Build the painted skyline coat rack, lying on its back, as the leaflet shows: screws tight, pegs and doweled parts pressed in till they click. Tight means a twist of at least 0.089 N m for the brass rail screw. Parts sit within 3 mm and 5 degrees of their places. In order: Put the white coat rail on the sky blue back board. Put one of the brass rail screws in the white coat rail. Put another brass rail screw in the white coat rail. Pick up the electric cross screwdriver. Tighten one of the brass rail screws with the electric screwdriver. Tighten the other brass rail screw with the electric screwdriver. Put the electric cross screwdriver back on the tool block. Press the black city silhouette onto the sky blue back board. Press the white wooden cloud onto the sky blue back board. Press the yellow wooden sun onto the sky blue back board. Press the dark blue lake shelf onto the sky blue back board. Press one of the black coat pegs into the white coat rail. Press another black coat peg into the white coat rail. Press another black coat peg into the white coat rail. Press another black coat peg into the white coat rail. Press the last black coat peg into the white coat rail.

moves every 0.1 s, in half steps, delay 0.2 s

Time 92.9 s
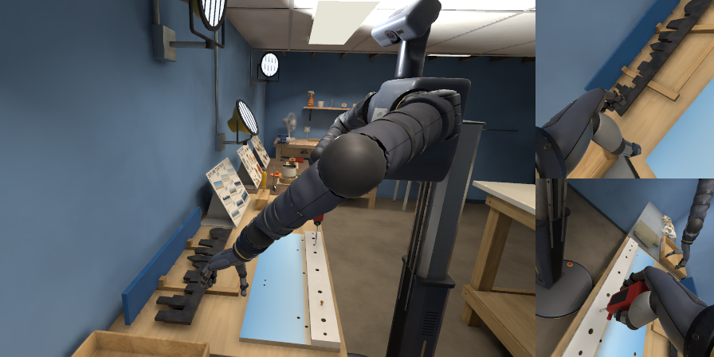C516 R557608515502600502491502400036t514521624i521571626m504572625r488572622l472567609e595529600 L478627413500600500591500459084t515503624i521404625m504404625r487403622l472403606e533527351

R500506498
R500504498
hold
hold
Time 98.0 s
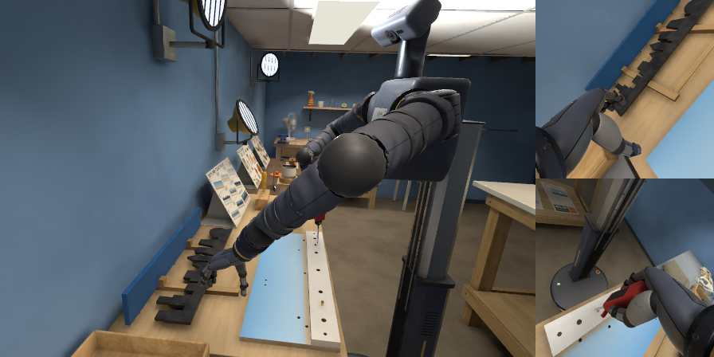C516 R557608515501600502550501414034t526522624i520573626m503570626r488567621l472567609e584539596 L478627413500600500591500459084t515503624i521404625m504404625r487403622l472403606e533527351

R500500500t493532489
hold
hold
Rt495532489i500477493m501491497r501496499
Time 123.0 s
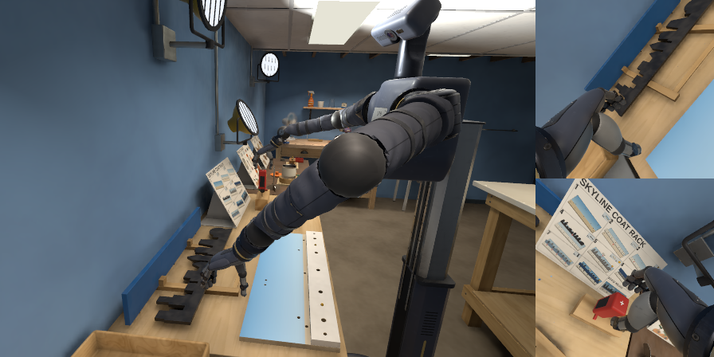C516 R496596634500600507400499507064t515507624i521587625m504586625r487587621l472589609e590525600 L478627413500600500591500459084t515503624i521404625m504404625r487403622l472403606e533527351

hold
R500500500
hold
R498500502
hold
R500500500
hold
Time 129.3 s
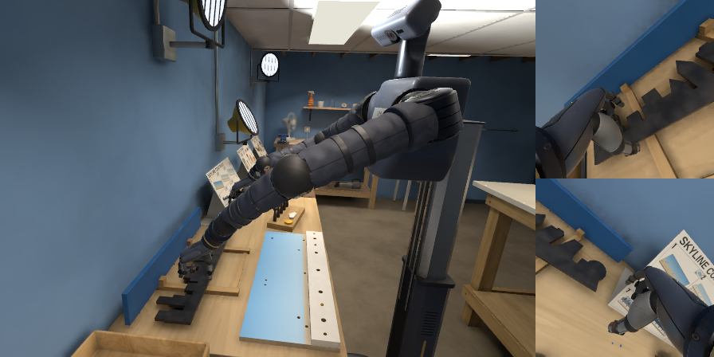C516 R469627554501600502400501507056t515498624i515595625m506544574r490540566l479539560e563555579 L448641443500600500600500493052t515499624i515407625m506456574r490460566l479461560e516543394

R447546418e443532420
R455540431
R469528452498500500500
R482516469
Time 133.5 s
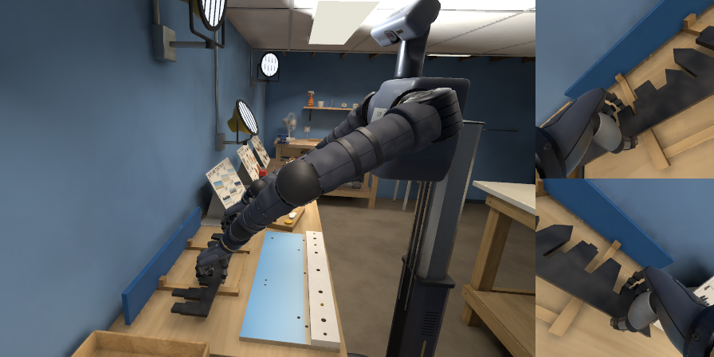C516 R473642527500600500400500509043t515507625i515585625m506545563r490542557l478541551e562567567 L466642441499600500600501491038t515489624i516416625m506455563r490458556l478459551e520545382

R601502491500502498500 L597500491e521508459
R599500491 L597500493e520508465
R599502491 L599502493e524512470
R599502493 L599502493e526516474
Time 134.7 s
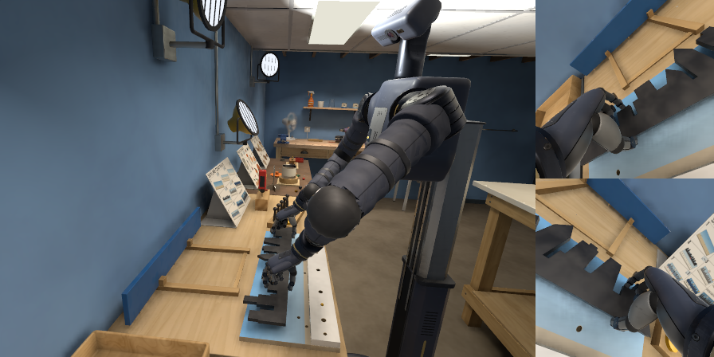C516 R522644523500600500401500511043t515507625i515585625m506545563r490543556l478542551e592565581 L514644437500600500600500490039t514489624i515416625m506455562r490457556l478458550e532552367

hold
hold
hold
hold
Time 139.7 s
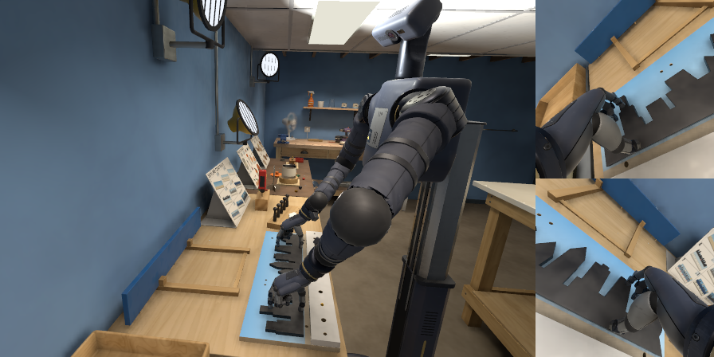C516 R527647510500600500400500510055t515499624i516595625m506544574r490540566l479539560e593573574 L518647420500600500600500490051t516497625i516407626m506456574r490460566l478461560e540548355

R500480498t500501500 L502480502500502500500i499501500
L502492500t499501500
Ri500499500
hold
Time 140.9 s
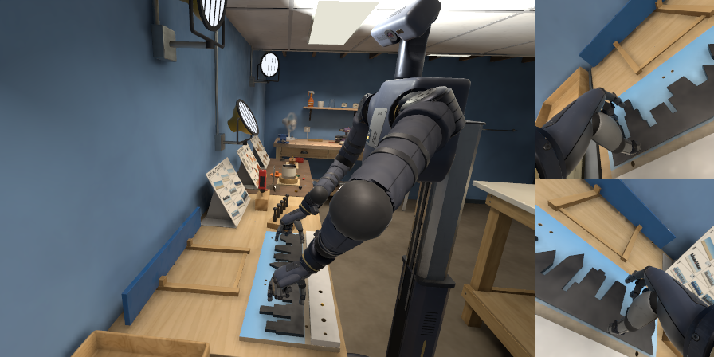C516 R527642510500600500400500510065t515494625i519601625m505549599r490540566l479539560e593572575 L518642420500600500599500489052t515499625i515408626m506456574r490460566l478461560e539545353

Rm502527502
Rm500512499
hold
hold
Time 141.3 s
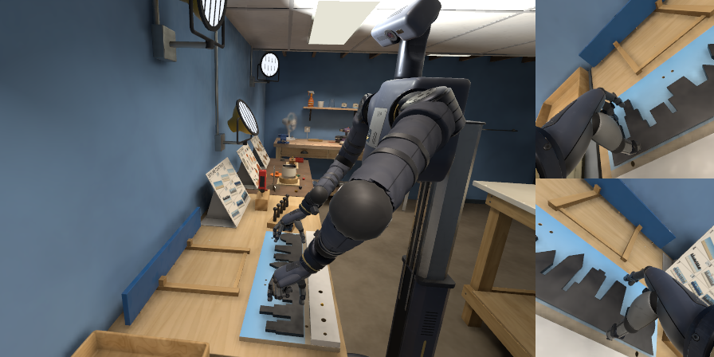C516 R527642510500600500400500510096t515488623i523602626m506603626r490540566l479539560e593572575 L518642420500600500599500489052t515499625i515408626m506456574r490460566l478461560e539545353

Rm500501500
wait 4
R503496516500510500500t500509502i501498500m500495500 L501484510500494500500
R506492534500522500500 L502466522500486500500
R508488555500534500500i500499499m500495500 L504448532500480500500
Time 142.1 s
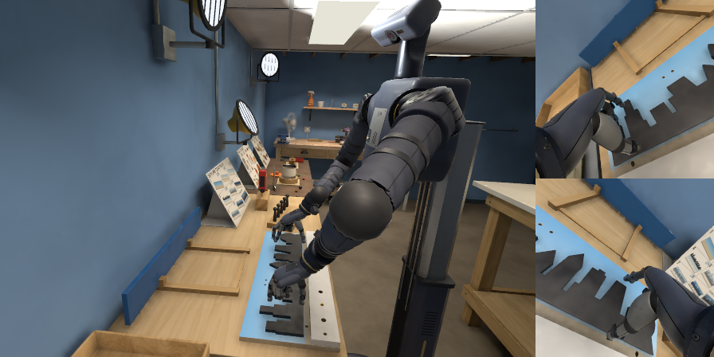C516 R527642510500600500401500511096t515488623i523601626m506606625r490540566l479539560e594572575 L518642421500600500600500490052t515499625i515408626m506456574r490460566l478461560e539545353

R509486569500544500500m500495500e521484517 L503440538500478500500e478502525
R512486581500552500500t500501500i500504498m500495500e521482519 L504450532500480500500
R512488587500556500500 L500466522500486500500
R512490587500558500500t500503500i501506498m500499500 L501484510
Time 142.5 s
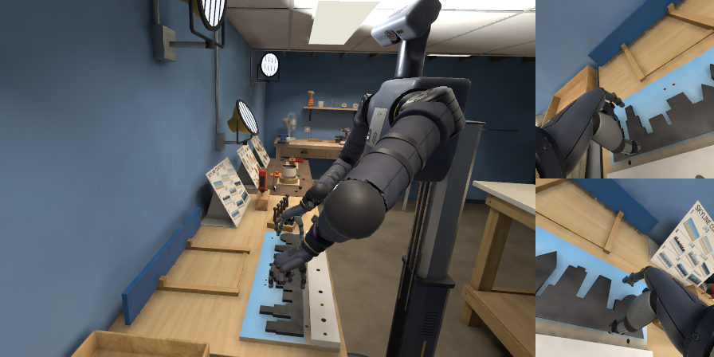C516 R529639523500600500408500538085t515497625i523595627m506599625r490540566l479539560e598569578 L519630428500600501600500505052t515499625i515408626m506456574r490460566l478461560e535546357

R512492585502558500500t500513501i500501500m500495500r500500498l500500498 L500494504500498500500
R512494585502558500500t500499500i500504498m500499500r500499500l501500500 L500500500
R512496587500556500500i500503498r500499500e509488511
R512498587500556498500r500500501l500500501e505488510
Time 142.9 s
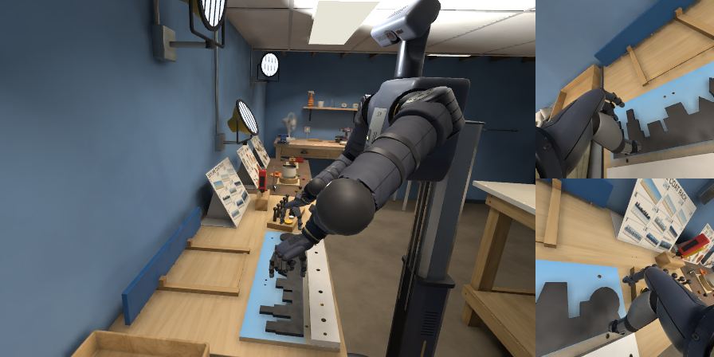C516 R532637542500600500432500574076t515504625i523596627m506595625r490540565l479539559e603566581 L519627430500600500600500510052t515499625i515408626m506456574r490460566l478461560e534546359

R512498587502558498500i501503498e504492506 L500500500
R512500585502558498500i501504498
R512500585500558500500i501505498
R512498585500558500500t501510501i500504499m500495500r500500499l500500499
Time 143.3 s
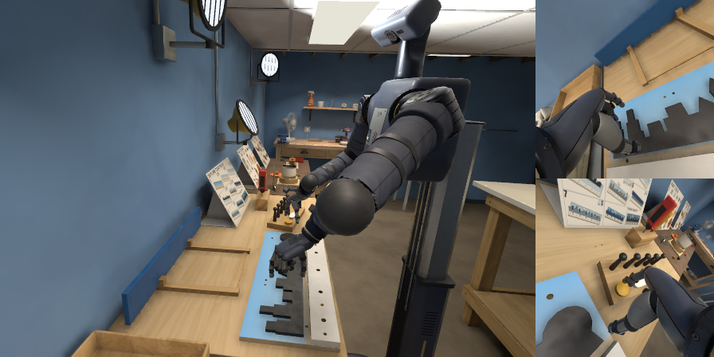C516 R534637562500600500470500595083t515497625i523595627m506596625r490540566l479539559e605564583 L519627430500600500600500509052t515499625i515408626m506456574r490460566l478461560e534546359

R512496583502556500500t501521501i500499500m500490500r500500497l501500497
R511498575502550500500t501528500i499493501m500487499
R510498565500542498500t500491499i500504498m500505500r500500501l500500501e492498503
R507498547500530498500i501509497e492496503
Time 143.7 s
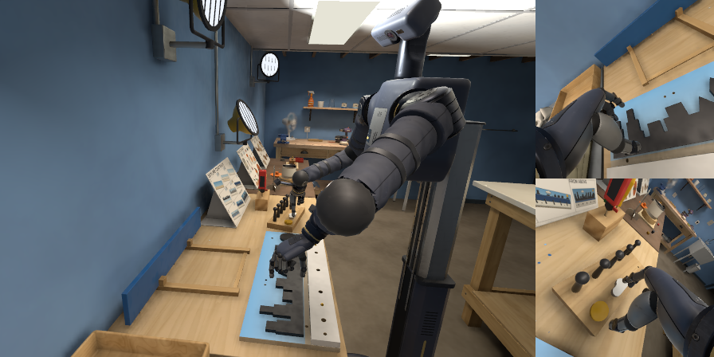C516 R537636580500600500513500599065t516511626i523593628m506589625r490540564l479539558e605564583 L519627430500600500600500509052t515499625i515408626m506456574r490460566l478461560e534546359

R502498530500520500500i501511497
R501500514500510500500i501507498
Ri500505498
Ri500506498
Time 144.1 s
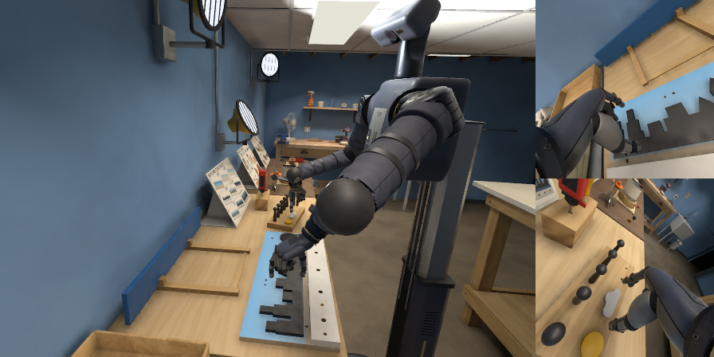C516 R538636589500600499532501595080t515499625i523594628m506595625r490540566l478539559e604563583 L519627430500600500600500509052t515499625i515408626m506456574r490460566l478461560e534546359

Rt500510501i500504499m500495500r500500499l501500499
Rt500520501i500499500m500490500r500500497l501500497
Rt501528500i500493501m500487499
Rt500491499i501502498m500505500r500500501l500500501
Rl500500502
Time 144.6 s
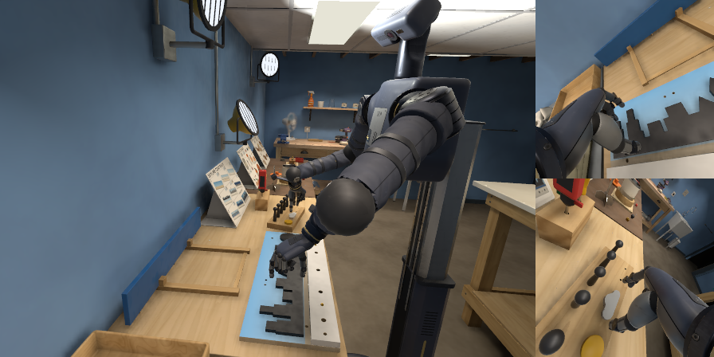C516 R538636589500600500533500594066t515510626i523593628m506589625r490540564l479539557e604563583 L519627430500600500600500509052t515499625i515408626m506456574r490460566l478461560e534546359

Ri501509497
R500504500i500503499l500500501
R500518500
R500530500i500499500
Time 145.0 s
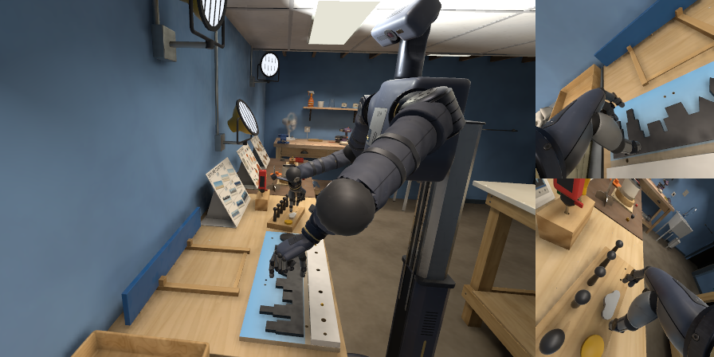C516 R538636589500600500533500594082t515499625i524596626m506595625r490540566l479539559e604563583 L519627430500600500600500509052t515499625i515408626m506456574r490460566l478461560e534546359

R500538500
R500538500500502500500
R500532500
R500524498
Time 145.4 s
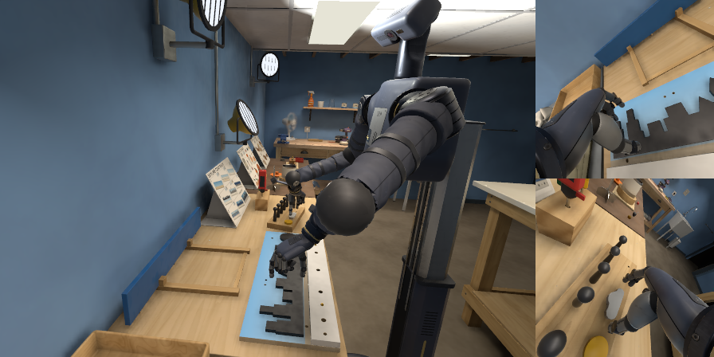C516 R538643589500600500533500594084t515497625i524596626m506596625r490540566l479539559e603567580 L519627430500600500600500509052t515499625i515408626m506456574r490460566l478461560e534546359

R500512500
hold
hold
Rt500504500i500496500m500495500
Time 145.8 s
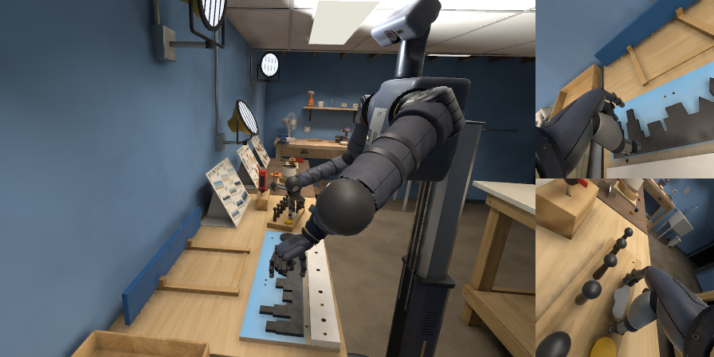C516 R538647589500600500534500594084t515497625i524596626m506596625r490540566l479539559e602569579 L519627430500600500600500509052t515499625i515408626m506456574r490460566l478461560e534546359

hold
Rt500504500m500495500
Rt499504500i500496500m500495500
Rt499504500m500495500
Rt500504500i500496500m500495500
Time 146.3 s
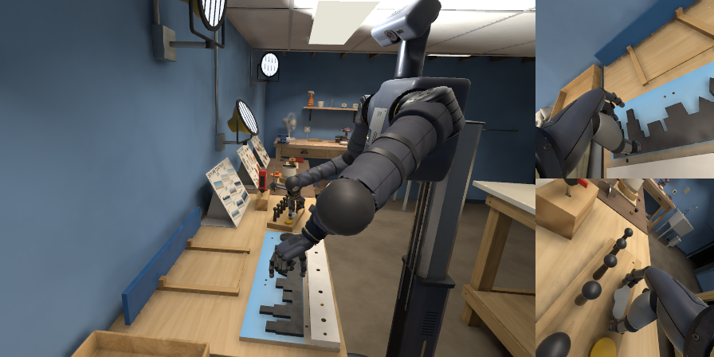C516 R538647589500600500534500594075t516501625i524592626m506591625r490540566l479539559e603568579 L519627430500600500600500509052t515499625i515408626m506456574r490460566l478461560e534546359

Rt500504500i500496500m500495500
Rt500499500m501500500
Ri500496500
Rt500501500i500501500m500499500
Rt500509500i499497500m500495499r500500499l500500499
Rt501517500i499494500m500491499r500500497l501500497
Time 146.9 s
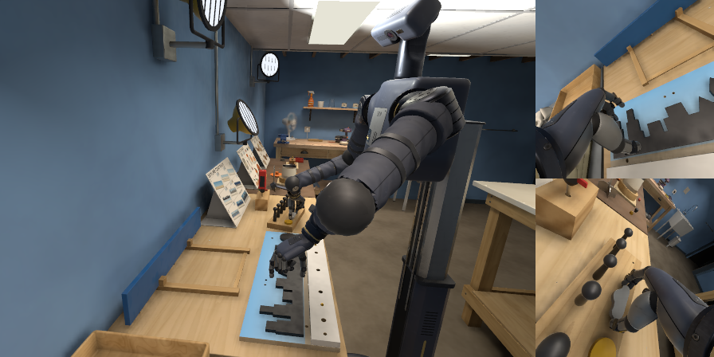C516 R538647589500600500534500594069t515503625i524587626m507588625r490540566l479539559e603568579 L519627430500600500600500509052t515499625i515408626m506456574r490460566l478461560e534546359

Rt501520499i499491500m500490499
Rr500500497
Rt500519499i499490500m500489499r500500497l501500498
Rl500500498
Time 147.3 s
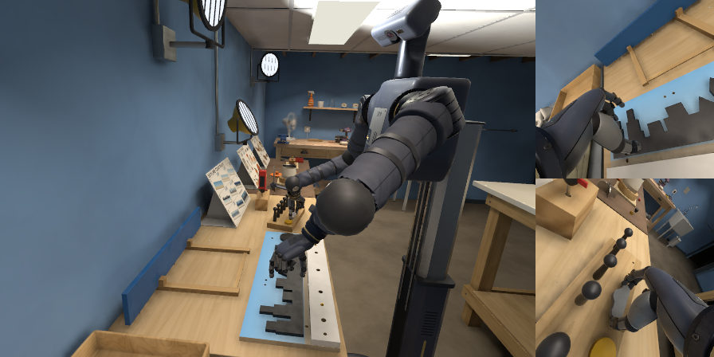C516 R538647589500600500534500594065t515506625i524586626m506587625r490540563l479539556e603568579 L519627430500600500600500509052t515499625i515408626m506456574r490460566l478461560e534546359

Rr500500497l500500498
Rr500500497l500500498
R500490500
R500482500r500501498l500501498
R500478500
R502476500
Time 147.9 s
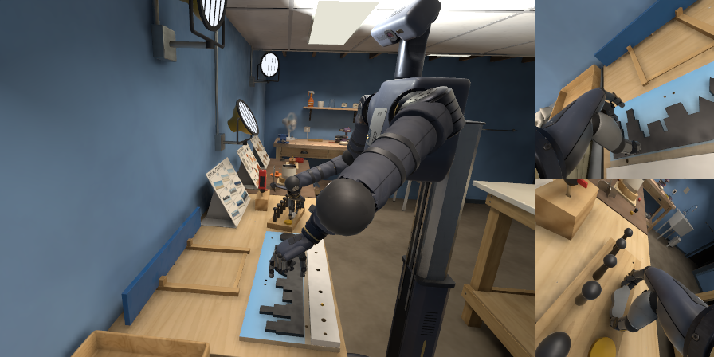C516 R538646589500600500534500594065t515506625i524585626m506586625r491540559l479539553e603568579 L519627430500600500600500509052t515499625i515408626m506456574r490460566l478461560e534546359

R504470498r499501499l500501499
R506462496e507478519
R506442494
R506424494r500501499l500501499
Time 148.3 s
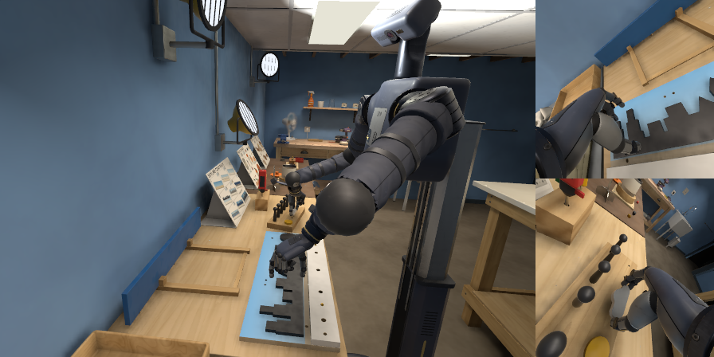C516 R538640589500600500534500594065t515506625i524585626m506586625r490541557l479540552e604565582 L519627430500600500600500509052t515499625i515408626m506456574r490460566l478461560e534546359

R502418500
R494424506
R492444505
R494464504
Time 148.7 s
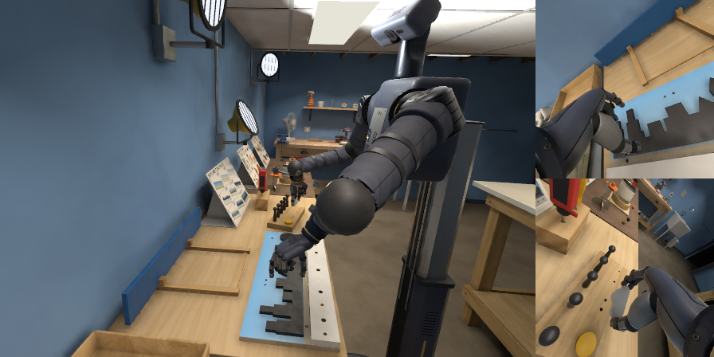C516 R539624589500600500534500594065t515506625i524585626m506586625r490542556l478542551e606558587 L519627430500600500600500509052t515499625i515408626m506456574r490460566l478461560e534546359

R496482502
hold
hold
hold
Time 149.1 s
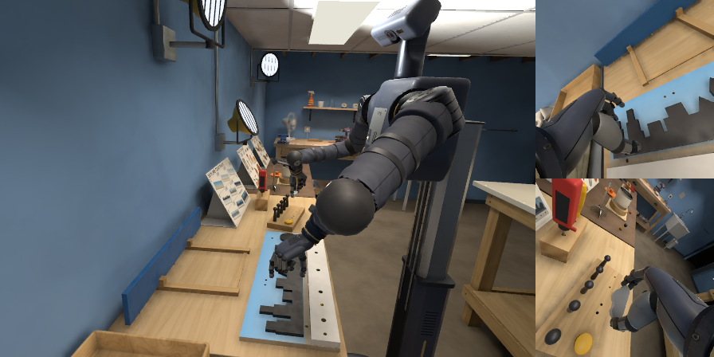C516 R538617589500600500534500594065t515506625i524585626m506586625r490542556l478542551e605556588 L519627430500600500600500509052t515499625i515408626m506456574r490460566l478461560e534546359

B498500505
B495500518
R500500498 B490500535
B485499551
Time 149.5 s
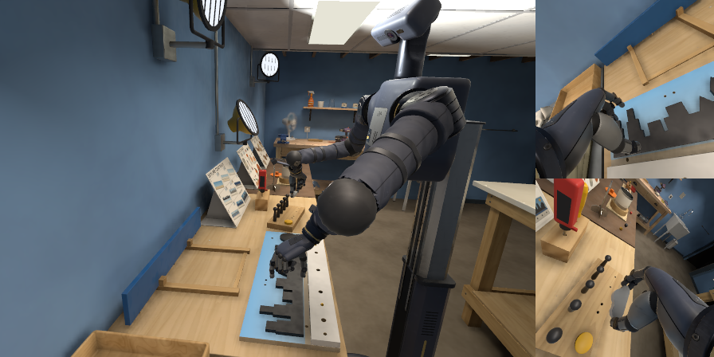C516 R536617588500600500532500595065t515506625i524585626m506586625r490542556l478542551e603556588 L521627428500600500599500512052t515499625i515408626m506456574r490460566l478461560e538546357

R502496496 L504500494 B482499561
R502496496 B481499565
B481499563
R498502502500498500500 B483499557
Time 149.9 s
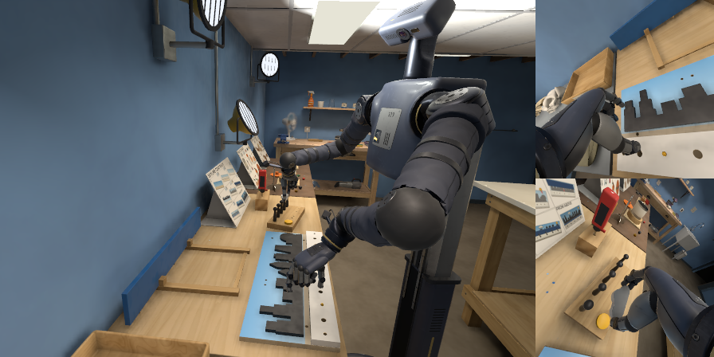C516 R523617572500600500515500599065t515506625i524585626m506586625r490542556l478542551e589556584 L536627412500600500596500529052t515499625i515408626m506456574r490460566l478461560e564546345

B486499545
R500502502500500500500 B491500529
R500500502 L498500502 B496500512
R500500504 L496500502
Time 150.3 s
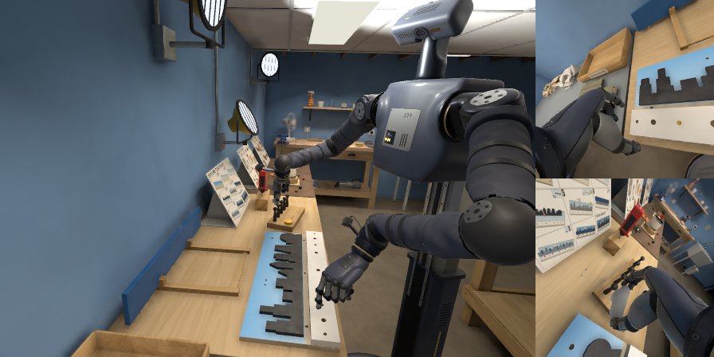C516 R515617559500600500501500600065t515506625i524585626m506586625r490542556l478542551e579556580 L549627402500600500591500541052t515499625i515408626m506456574r490460566l478461560e584546340

Re498492506
L498500502
hold
R502498498
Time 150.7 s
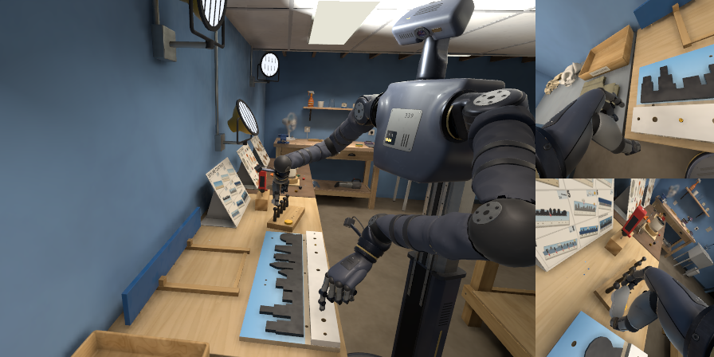C516 R514617559500600500500500600065t515506625i524585626m506586625r490542556l478542551e578555581 L550627402500600500591500542052t515499625i515408626m506456574r490460566l478461560e588547340

hold
hold
hold
R495508480496500500500
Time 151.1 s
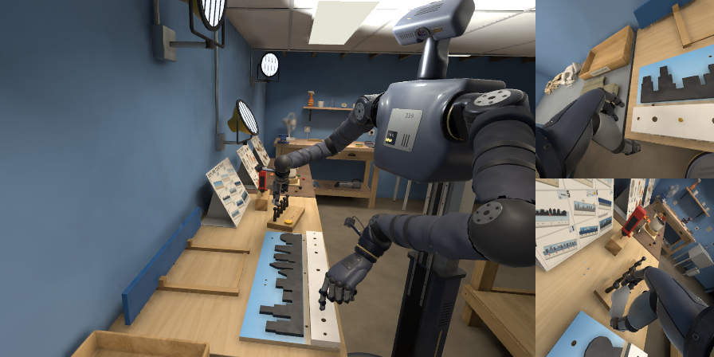C516 R514617558500600500500500600065t515506625i524585626m506586625r490542556l478542551e578556580 L550627402500600500591500542052t515499625i515408626m506456574r490460566l478461560e588547340

R491514455492500499500
R487524427488500501500
R482534405484500501500t499519498m501489498r500501499
R477538390484500501500
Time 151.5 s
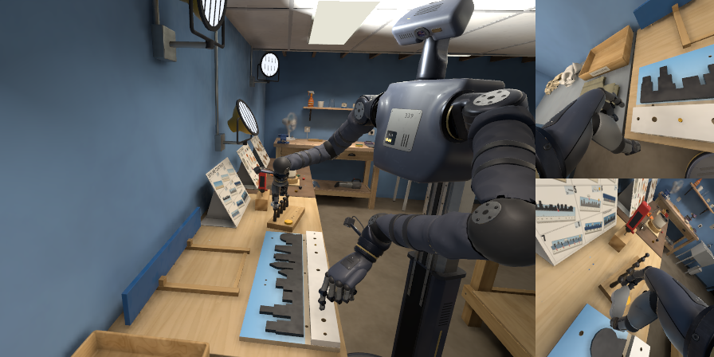C516 R513620549500600494500506600065t515506625i524585626m506586625r490542556l478542551e576562575 L550627402500600500591500542052t515499625i515408626m506456574r490460566l478461560e588547340

R476538382484500501500e465556425
R478536378486500501500e463550421
R480532376486498499500e466544415
R482528377488498499500e468538410
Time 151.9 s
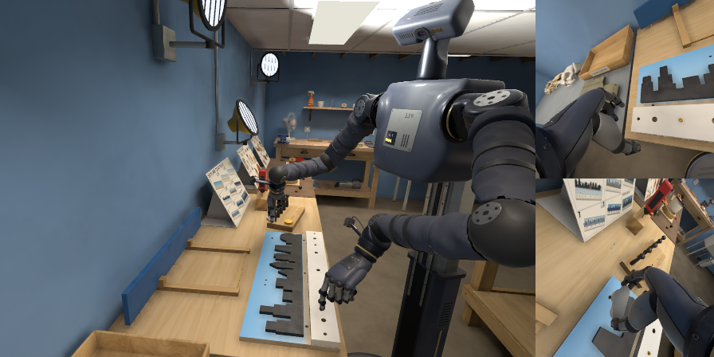C516 R508628524500599483500517599065t513506624i524585626m506586625r490543556l478542551e569574559 L550627402500600500591500542052t515499625i515408626m506456574r490460566l478461560e588547340

R485526375490500501500t502519499i498492499e470532408
R487524373492500501500e471528404
R489522373494502502500e471522400
R493522371502504500500e470514388
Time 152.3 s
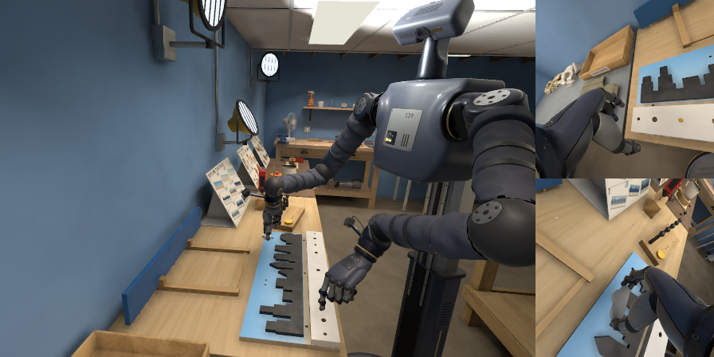C516 R504634496500597476500524597065t514506624i524585625m506586625r490543556l478542551e562582538 L550627402500600500591500542052t515499625i515408626m506456574r490460566l478461560e588547340

R499522374510506501500e470504376
R512522383522510500500e475494368
R523522397532512498500e479484366
R525514426528510500500e483478397
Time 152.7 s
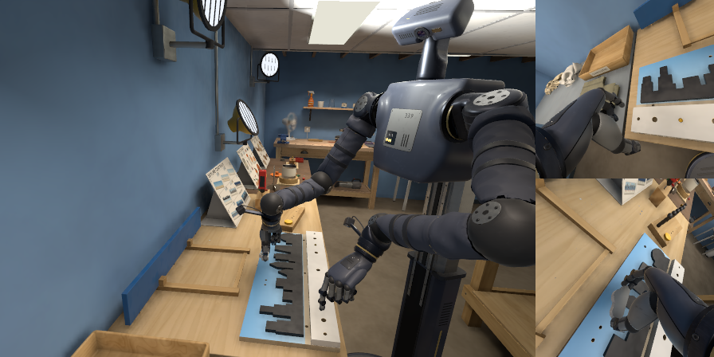C516 R504639469500599483505517598065t514506624i524585625m506586625r490543556l478542551e555583512 L550627402500600500591500542052t515499625i515408626m506456574r490460566l478461560e588546340

R519508457518506499500e472472446
R511504485510504499500e471478480
R504502498
R502502500500500500500
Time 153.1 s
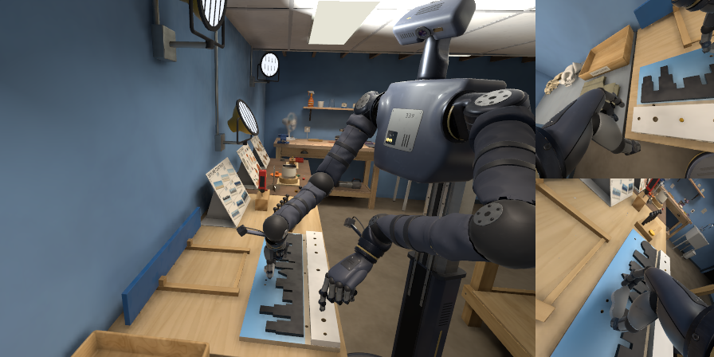C516 R508642458500600500510500599065t514506624i524585625m506586625r490543556l478542551e550578497 L550628402500600500591500542052t515499625i515408626m506456574r490460566l478461560e588547340

hold
hold
hold
hold
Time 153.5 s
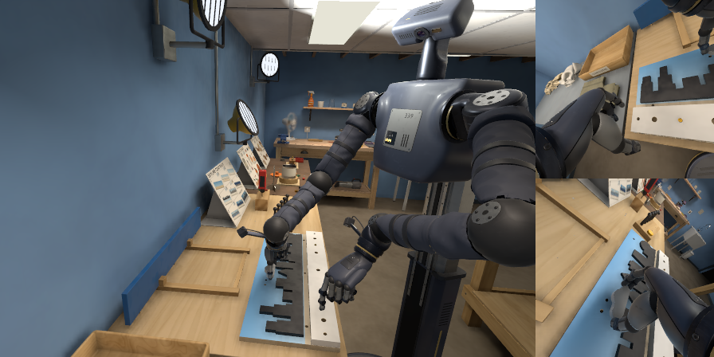C516 R509642458500600500510500599065t514506624i524585625m506586625r490543556l478542551e550578496 L550627402500600500591500542052t515499625i515408626m506456574r490460566l478461560e588547340

hold
hold
hold
R488510495500502498500e487486487
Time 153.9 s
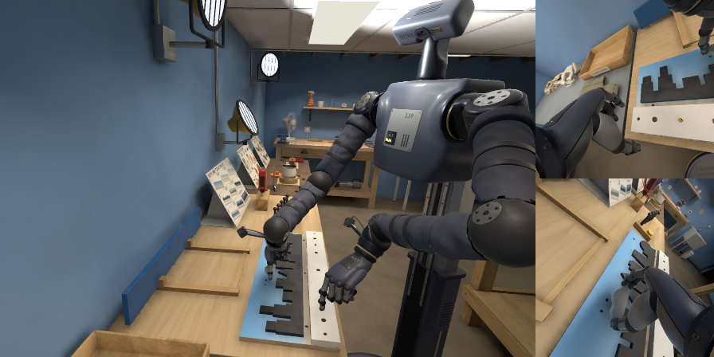C516 R509642458500600500510500599065t514506624i524585625m506586625r490543556l478542551e550578496 L550627402500600500591500542052t515499625i515408626m506456574r490460566l478461560e588547340

R477522490e476474472
R475526490498502498500e476472470
R484524493e480480477
R492520497e489486485
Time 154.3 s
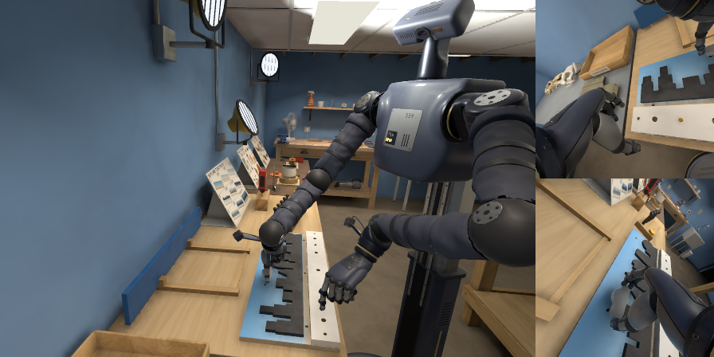C516 R505646457501600500512500599065t514506624i524585625m506586625r490543556l478542551e546573492 L550627402500600500591500542052t515499625i515408626m506456574r490460566l478461560e588546340

R498514500e495492492
Re494496496
R500502500
hold
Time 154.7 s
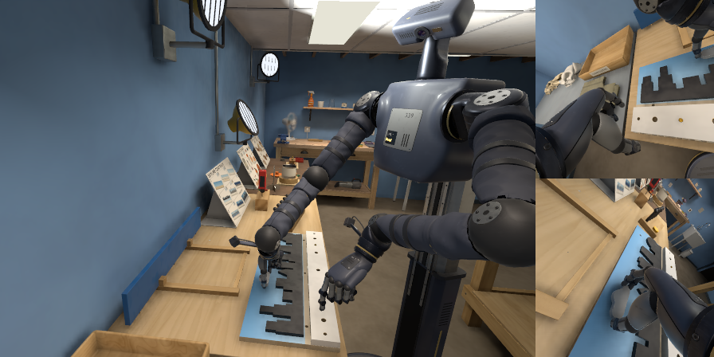C516 R504649456501600499512501599065t515506624i524585625m506586625r490543556l478542551e545571489 L550627402500600500591500542052t515499625i515408626m506456574r490460566l478461560e588546340

hold
Rt502520499m500490499
hold
hold
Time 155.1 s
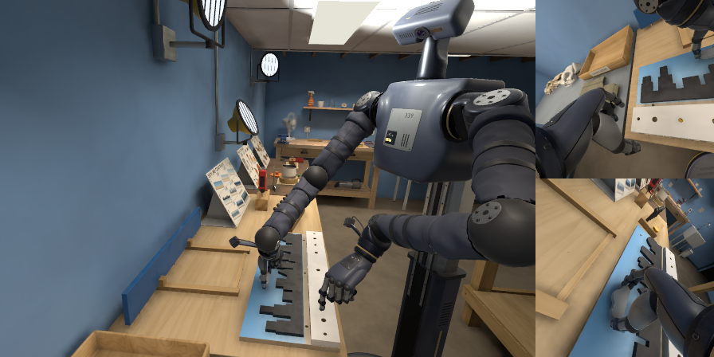C516 R504649456501600499512501599065t515506624i524585625m506586625r490543556l478542551e545571490 L550627402500600500591500542052t515499625i515408626m506456574r490460566l478461560e588546340

R500504500
Rt501515500i499494500m501493499e492494497
R500502502t500505500i500498500m500497500
Rt500499500i500501500m500501500
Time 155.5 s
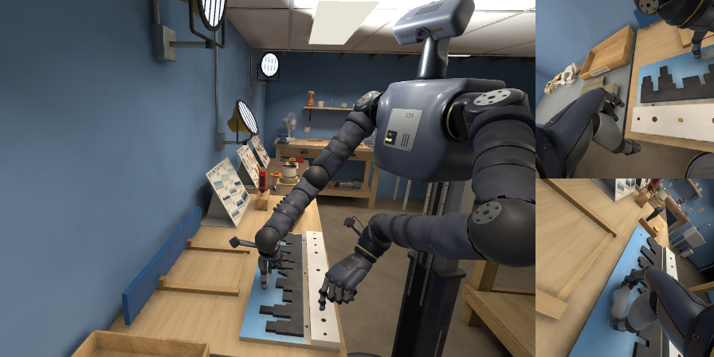C516 R504650456501600499512501599065t515506624i524585625m506586625r490543556l478542551e544570489 L550627402500600500591500542052t515499625i515408626m506456574r490460566l478461560e588546340

Rt500498500i500502500m500502500
R500500500t500497500i500504500m500504500
Rt500497500i500505500m500504500
Rt500496500i500506500m500505500r500498504l500499504
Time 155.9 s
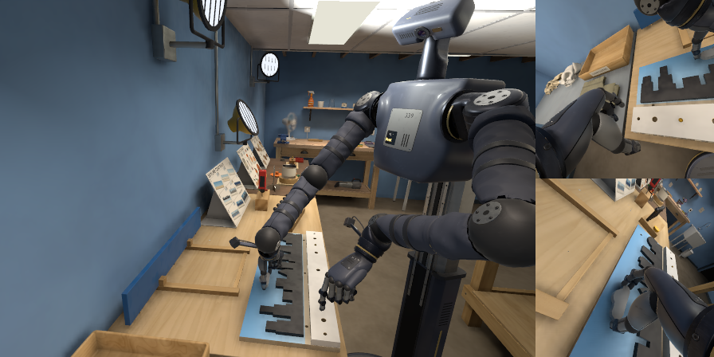C516 R504650456501600499512501599070t515502624i524587625m506588625r490543556l478542551e544570490 L550627402500600500591500542052t515499625i515408626m506456574r490460566l478461560e588546340

Rt500498500r500499503l500499503
Rr500498507l501498506
Rt500501500m501501500r500499504l500500503
Rl500500503
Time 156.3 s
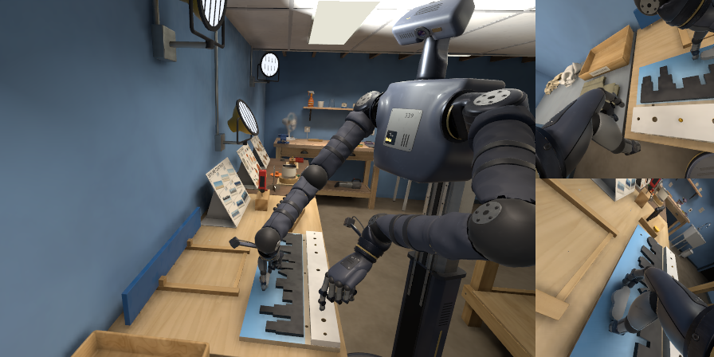C516 R504650456501600499512501599079t515499624i524593625m506593625r490541560l478540554e544570490 L550627402500600500591500542052t515499625i515408626m506456574r490460566l478461560e588546340

Rr500500502l500500502
R500498500r500500502
R498488500r500500502
R496478502502500502500r500500502l500500501e483492513
R494474502
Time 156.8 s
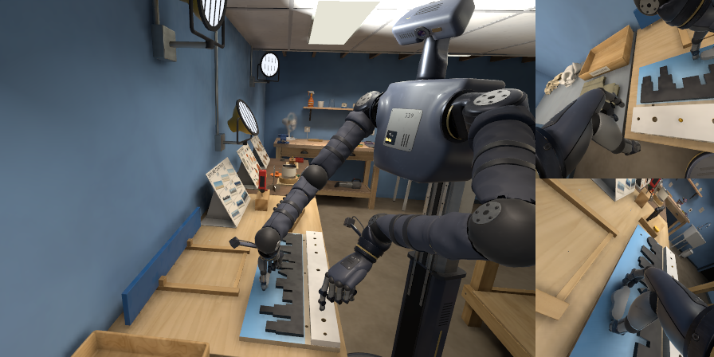C516 R504649456501600499512501599078t515500624i524593625m507593625r490540564l478540558e543570490 L550627402500600500591500542052t515499625i515408626m506456574r490460566l478461560e588546340

R494478502
R500488500l501499501
hold
hold
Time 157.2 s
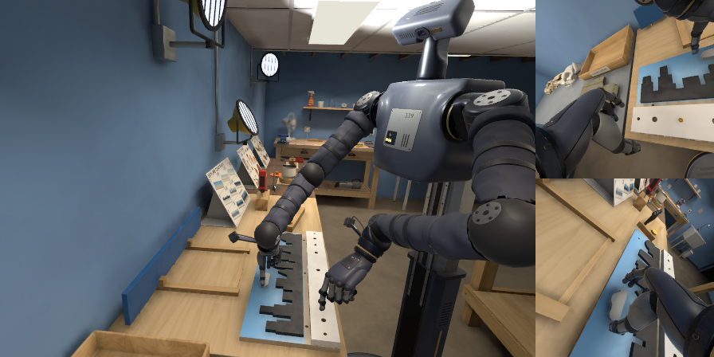C516 R503645456500600500512500599078t515500624i524593625m507593625r490540565l478540559e541569492 L550627402500600500591500542052t515499625i515408626m506456574r490460566l478461560e588546340

Rt500505500i500496500m500496500
Rt500513500i500488500m500488500
Rt500513500i500488500m500488500
Rt500512500i500488500m500488500
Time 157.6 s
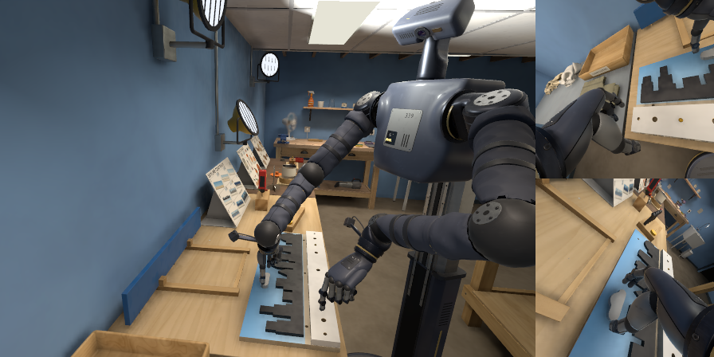C516 R503644456500600500512500599069t515505624i524589625m507589625r490540566l479539560e541569493 L550627402500600500591500542052t515499625i515408626m506456574r490460566l478461560e588546340

Rt501500500i500498500m500497500
Rt501504500i500498500m500498500l500500499
Rt500501500i500497500m500497500l500501500
Rt500504500i500495500m500495500l500500501
